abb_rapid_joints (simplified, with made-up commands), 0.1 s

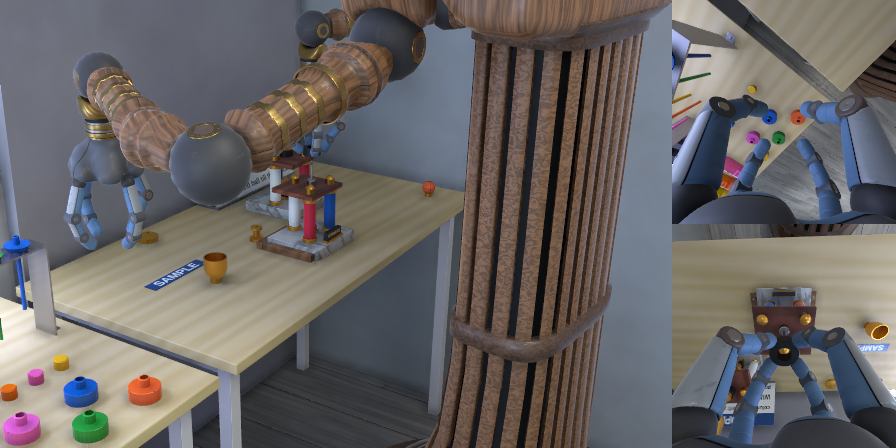R joints 43 84 -96 122 82 -88 28, 554 -116 256, 0 0 -100, 63 78 0, 38, tips 0 -29 178, 29 0 178, 0 29 178, -28 0 178. L joints 100 77 -90 123 79 -97 112, 446 561 268, 0 0 -100, 0 -100 0, 69, tips 0 45 179, 44 0 179, 0 -44 179, -44 0 179. Torso joints 382. Base. Camera -777 1442 874, 58 -72 -37, -77 -63 2
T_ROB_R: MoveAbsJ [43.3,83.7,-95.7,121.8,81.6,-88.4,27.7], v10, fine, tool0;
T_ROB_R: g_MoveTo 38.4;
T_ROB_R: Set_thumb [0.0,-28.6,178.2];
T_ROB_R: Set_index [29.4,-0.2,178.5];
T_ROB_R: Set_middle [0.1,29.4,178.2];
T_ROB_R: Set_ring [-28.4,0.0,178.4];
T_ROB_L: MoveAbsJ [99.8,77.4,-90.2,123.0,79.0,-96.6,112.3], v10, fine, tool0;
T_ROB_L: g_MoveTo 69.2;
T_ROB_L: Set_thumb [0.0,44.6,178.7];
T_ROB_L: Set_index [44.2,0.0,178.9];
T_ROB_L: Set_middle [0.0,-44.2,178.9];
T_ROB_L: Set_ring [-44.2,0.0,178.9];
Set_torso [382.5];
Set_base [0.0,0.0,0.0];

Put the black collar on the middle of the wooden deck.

T_ROB_R: MoveAbsJ [43.1,83.4,-96.1,121.7,81.0,-88.3,27.9], v50, fine, tool0;
T_ROB_R: g_MoveTo 23.5;
T_ROB_R: Set_thumb [0.0,-22.3,175.3];
T_ROB_R: Set_index [18.8,-0.1,173.8];
T_ROB_R: Set_middle [0.0,19.8,174.3];
T_ROB_R: Set_ring [-17.4,-0.6,173.4];
T_ROB_L: MoveAbsJ [99.9,77.4,-90.2,123.0,79.0,-96.6,112.3], v10, fine, tool0;
T_ROB_L: g_MoveTo 69.7;
T_ROB_L: Set_thumb [0.0,45.1,179.1];
T_ROB_L: Set_index [45.2,0.0,179.2];
T_ROB_L: Set_middle [0.0,-45.3,179.2];
T_ROB_L: Set_ring [-44.3,0.0,179.2];
Set_base [0.1,-0.1,0.0];
